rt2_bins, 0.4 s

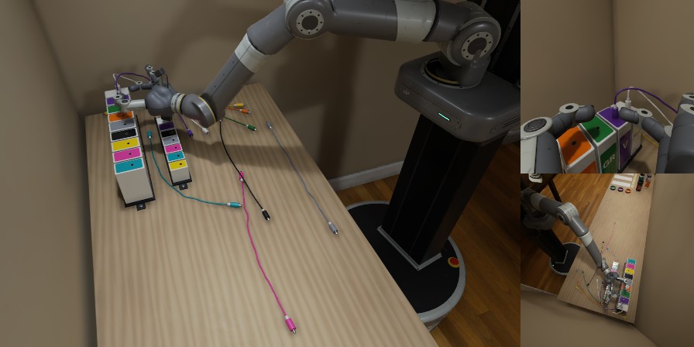R 783 -550 167, 64 -77 -1, -76 -64 -11, 36, tips 0 -31 158, 30 122 159, 0 29 160, -30 124 157. Base. Camera 929 532 813, -35 -62 -70, -87 50 0

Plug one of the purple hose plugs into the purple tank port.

0 122 166 143 184 137 133 194 128 128 128 128 128 128 128 128 128 128 128 128 128 128 128
